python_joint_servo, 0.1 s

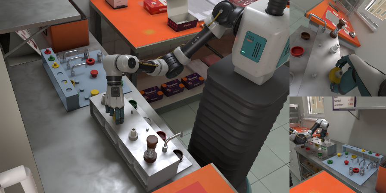R joints 30 21 91 50 -96 -45, 531 -271 937, 0 0 -100, 57 82 0, 55, tips 14 12 124, 24 82 125, 7 82 126, -10 40 66, -21 39 59. Torso joints 395. Base. Camera 1085 408 1834, -54 -52 -67, -74 67 7
arm.servo_j([0.525, 0.359, 1.588, 0.871, -1.673, -0.791])
arm.gripper.move(0.055)
arm.move_thumb(0.014, 0.012, 0.124)
arm.move_index(0.024, 0.082, 0.125)
arm.move_middle(0.007, 0.082, 0.126)
arm.move_ring(-0.010, 0.040, 0.066)
arm.move_little(-0.021, 0.039, 0.059)
torso.move(0.395)
base.move(0.000, 0.000, 0.000)

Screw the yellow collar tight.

arm.servo_j([0.681, 0.343, 1.350, 0.975, -1.873, -1.202])
arm.gripper.move(0.044)
arm.move_thumb(0.015, 0.017, 0.124)
arm.move_index(0.024, 0.077, 0.125)
arm.move_middle(0.007, 0.076, 0.126)
arm.move_ring(-0.010, 0.040, 0.065)
arm.move_little(-0.022, 0.040, 0.058)
